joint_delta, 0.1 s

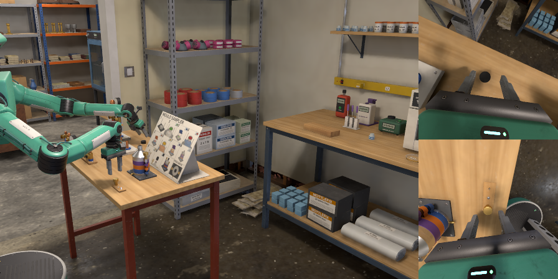R joints 55 49 -63 104 -111 95 109, 564 -280 86, -1 0 -100, -87 -49 1, 47. L joints 62 27 -61 59 -147 72 60, 837 326 65, 47 27 -84, 49 -87 -1, 58. Torso joints 705. Base. Camera 331 -2049 788, 36 88 -30, 93 -38 0

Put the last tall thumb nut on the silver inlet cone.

R497499499497497497503497 B500500500
